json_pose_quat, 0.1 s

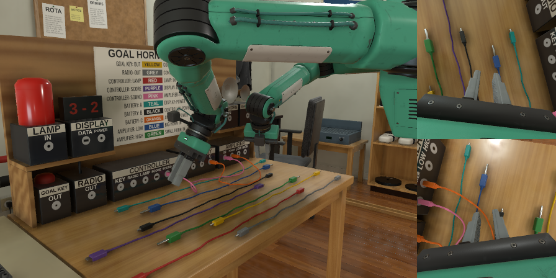R 561 -50 78, 20 -44 -88, -93 -37 -3, 23. L 564 371 89, 21 45 -87, 92 -40 2, 23. Base. Camera -57 955 359, 64 -74 -19, -76 -65 0
{"right": {"position": [0.561, -0.050, 0.078], "rotation": [0.129, 0.801, -0.545, 0.213], "gripper": 0.023}, "left": {"position": [0.564, 0.371, 0.089], "rotation": [0.133, -0.808, -0.531, -0.217], "gripper": 0.023}, "base": [0.000, 0.000, 0.000]}

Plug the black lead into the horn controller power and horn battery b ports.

{"right": {"position": [0.550, -0.044, 0.070], "rotation": [0.154, 0.756, -0.604, 0.201]}, "left": {"position": [0.555, 0.417, 0.085], "rotation": [0.160, -0.760, -0.597, -0.203]}}
